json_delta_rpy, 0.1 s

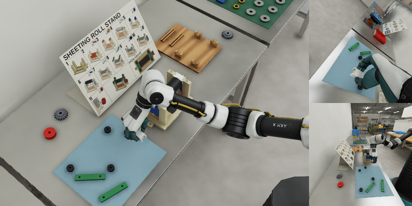R 558 -382 117, -5 -6 -100, 71 70 -8, 20, tips 15 29 124, 24 64 126, 6 64 125, -10 42 56, -22 42 51. Base. Camera 517 264 1233, -1 -57 -82, -100 3 0

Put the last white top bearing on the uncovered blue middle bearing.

{"arm": {"position": {"x": -7.6, "y": -17.0, "z": 13.5}, "rotation": {"roll": -0.7, "pitch": 0.8, "yaw": 1.0}, "grip": 0.06}}
